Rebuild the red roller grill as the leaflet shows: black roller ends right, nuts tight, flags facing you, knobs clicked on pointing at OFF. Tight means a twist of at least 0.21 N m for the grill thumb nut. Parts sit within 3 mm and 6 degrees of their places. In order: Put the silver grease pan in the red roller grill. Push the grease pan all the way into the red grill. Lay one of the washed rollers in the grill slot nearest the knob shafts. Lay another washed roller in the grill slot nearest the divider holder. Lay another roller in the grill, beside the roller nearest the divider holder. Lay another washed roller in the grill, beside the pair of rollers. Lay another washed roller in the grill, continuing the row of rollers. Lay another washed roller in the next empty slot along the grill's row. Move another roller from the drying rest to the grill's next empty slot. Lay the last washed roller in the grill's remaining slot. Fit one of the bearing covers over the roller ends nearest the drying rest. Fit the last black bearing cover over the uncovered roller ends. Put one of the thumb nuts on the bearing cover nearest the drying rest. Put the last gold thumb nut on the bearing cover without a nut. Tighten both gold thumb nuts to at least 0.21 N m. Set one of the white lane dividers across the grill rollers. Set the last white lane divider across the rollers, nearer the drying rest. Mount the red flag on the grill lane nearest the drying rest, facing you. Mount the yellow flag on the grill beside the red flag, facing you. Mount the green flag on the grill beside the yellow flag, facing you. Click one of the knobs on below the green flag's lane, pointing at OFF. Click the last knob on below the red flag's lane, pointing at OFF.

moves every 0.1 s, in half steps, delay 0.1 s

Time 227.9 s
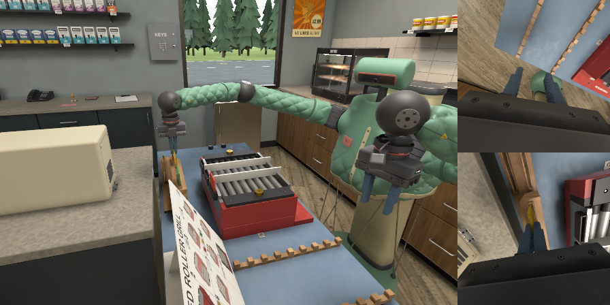C524 R440610490500600500596500527004e522561589 L583590365500600500450500587042e695584336

R531476479
R550478464
R569476451
R582474439
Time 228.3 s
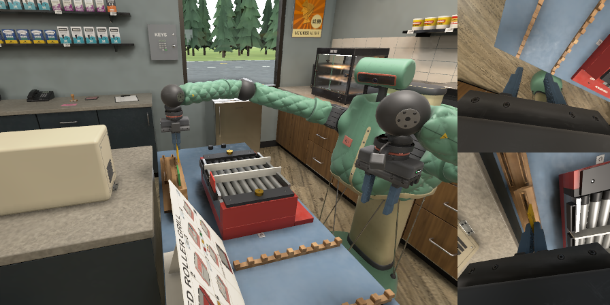C524 R445604486500600499596501527004e523558588 L583590365500600500450500587042e695584336

R592474431500502500500e507484458
R595480431e508482454
R592490434
R576508444
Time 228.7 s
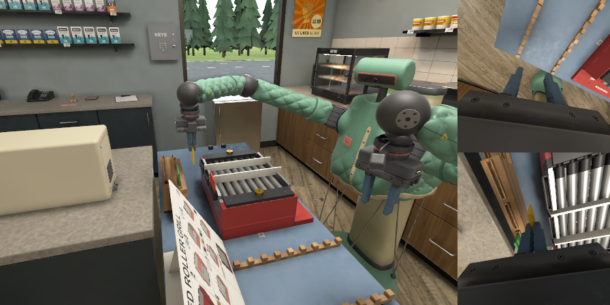C524 R465599470499600500597501526004e525552583 L583590364500600500450500587042e695585336

R553526461
R531536479
R512532495
R503518503
